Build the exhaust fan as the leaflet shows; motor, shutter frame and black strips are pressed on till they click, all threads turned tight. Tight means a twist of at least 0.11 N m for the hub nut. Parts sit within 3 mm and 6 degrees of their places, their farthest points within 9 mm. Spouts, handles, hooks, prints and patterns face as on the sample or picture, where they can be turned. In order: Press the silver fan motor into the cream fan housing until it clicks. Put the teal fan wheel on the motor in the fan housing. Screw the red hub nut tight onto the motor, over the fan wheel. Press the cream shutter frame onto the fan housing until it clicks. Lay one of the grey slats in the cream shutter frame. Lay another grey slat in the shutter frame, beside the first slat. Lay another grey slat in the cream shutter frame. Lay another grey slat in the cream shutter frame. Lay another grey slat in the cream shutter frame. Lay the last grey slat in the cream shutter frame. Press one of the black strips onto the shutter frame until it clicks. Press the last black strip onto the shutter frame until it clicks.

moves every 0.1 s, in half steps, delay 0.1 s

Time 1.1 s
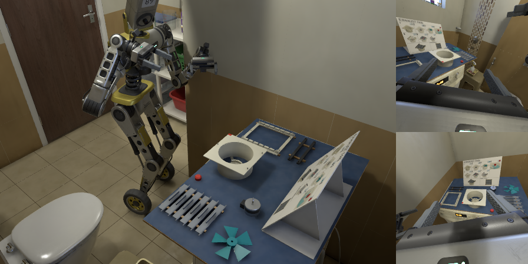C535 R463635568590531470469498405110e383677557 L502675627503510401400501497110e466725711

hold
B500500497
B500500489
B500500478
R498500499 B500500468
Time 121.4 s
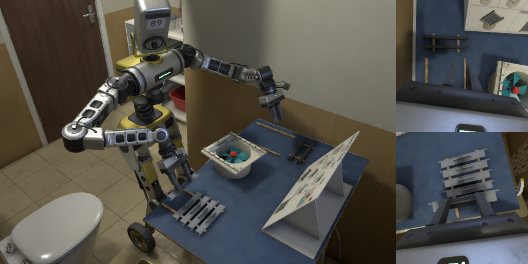C535 R483719477539587469439500421059e392663479 L585700556533586462424500435022e549683640

R555450568500506500500e595486485
R564470576500506500500
R566488580500506500500
R567498583500506500500
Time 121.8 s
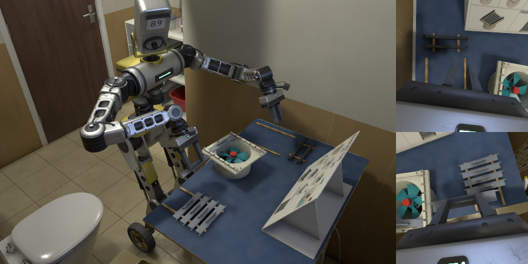C535 R495705493538586467435500424059e412661476 L585700556533586462424500435022e549683640

R566502584500506500500
R568502585500506500500
R569502584501506498500
R567502583501506498500
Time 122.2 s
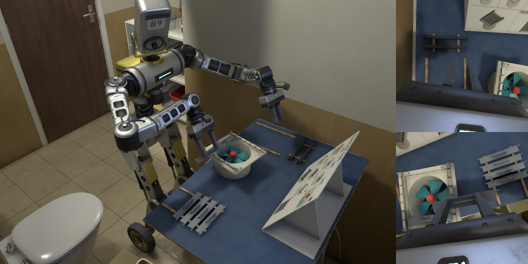C535 R510705512536587465431499427059e438663481 L585700556533586462424500435022e549683640

R566502584500506500500e601494561
R556514574500506500500e581502559
R540532550501504498500e552516546
R521538527501502498500
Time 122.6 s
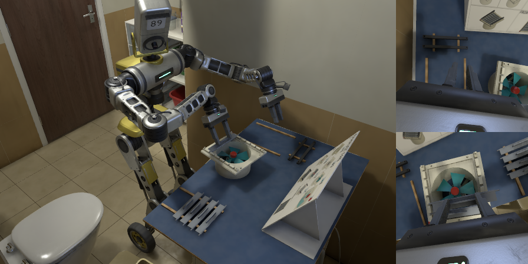C535 R524706529534587463428499431059e460663493 L585700556533586462424500435022e549683640

R508524510
R502510501
hold
R498502499
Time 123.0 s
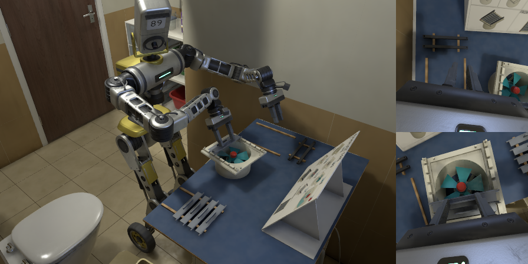C535 R527712533534586463427500432059e463666497 L585700556533586462424500435022e549683640

hold
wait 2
R500506500
R500510500502500501500
R500512500
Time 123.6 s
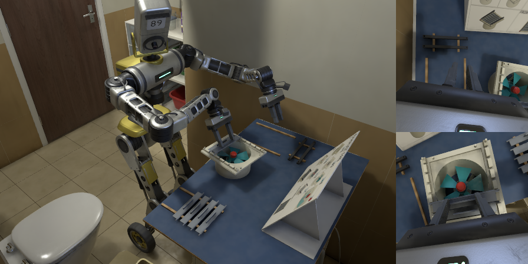C535 R527712532534586463427500432059e463667496 L585700556533586462424500435022e549683640

R500512500
R500512500
R500510500
R500506500
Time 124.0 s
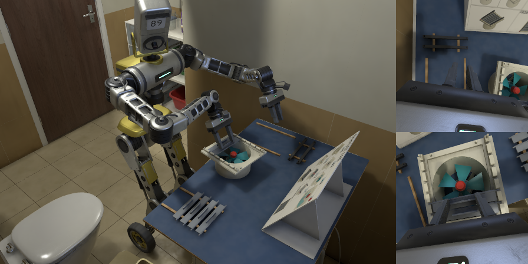C535 R527715532534587464427500432059e462668496 L585700556533586462424500435022e549683640

hold
hold
R500504500500500500513
hold
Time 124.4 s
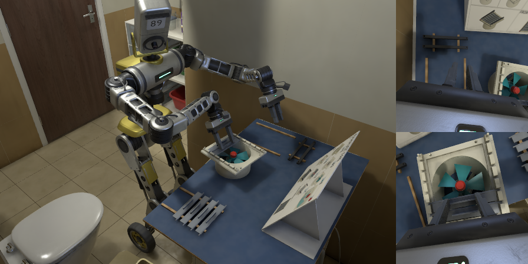C535 R527715532534587464427500432062e462668497 L585700556533586462424500435022e549683640

hold
hold
R498488496
R495462490
R483452471500498500500
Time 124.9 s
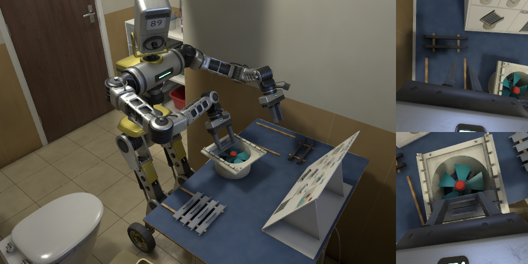C535 R526715532534587464427500432072e462668496 L585700556533586462424500435022e549683640

R464466443500496500500
R452482422500494500500
R449492415500494500500
R447496414500494500500
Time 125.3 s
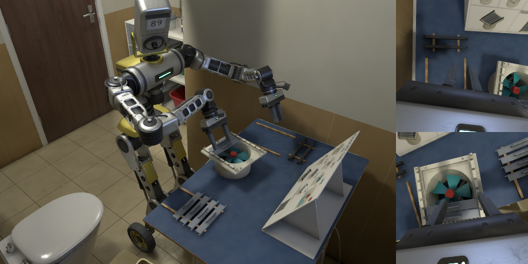C535 R520707521535587465429500430072e452664487 L585700556533586462424500435022e549683640

R446496416500494500500
R446496416500494500500
R448496417499494502500
R448500417499494502500e398488483
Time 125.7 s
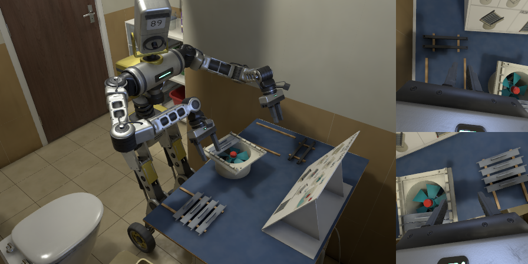C535 R508706502537587466432500426072e429663478 L585700556533586462424500435022e549683640

R448510417500496500500e400490491
R449524418500496500500e405500499
R452542424500494500500e421504506
R459558433500496500500
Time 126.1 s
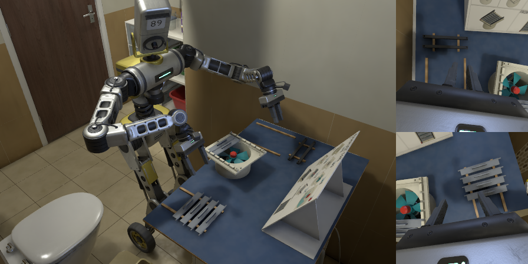C535 R496709484538587468436500423072e408662476 L585700556533586462424500435022e549683640

R464572443500496500500
R470574454
R476564462500498500500
R483544474
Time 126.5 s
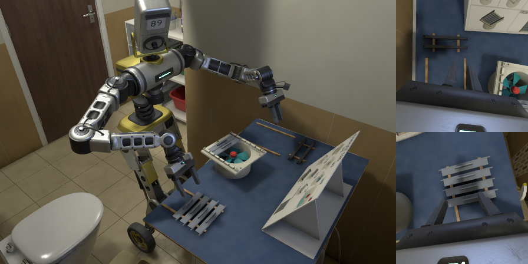C535 R489721472539587469438500421072e396664478 L585700556533586462424500435022e549683640

R493524489
R498510499
R502504501
hold
